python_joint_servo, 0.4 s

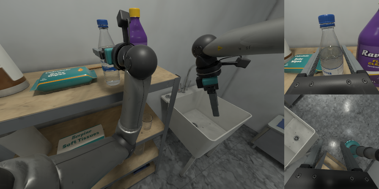R joints 120 14 -125 78 -68 98 152, 445 -148 1240, -9 -45 -89, -98 19 0, 55. L joints 42 -5 -16 130 111 95 9, 420 286 1424, 57 82 -4, 82 -57 -2, 64. Torso joints 428. Head 19 35. Camera 93 29 1495, 77 27 -57, 33 -95 0
right.servo_j([2.101, 0.252, -2.177, 1.366, -1.182, 1.704, 2.647])
right.gripper.move(0.055)
left.servo_j([0.726, -0.087, -0.274, 2.273, 1.940, 1.665, 0.161])
left.gripper.move(0.064)
torso.move(0.428)
head.move(0.333, 0.612)

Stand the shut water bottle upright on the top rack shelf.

left.servo_j([0.722, -0.091, -0.282, 2.273, 1.932, 1.669, 0.160])
left.gripper.move(0.080)
head.move(0.336, 0.614)
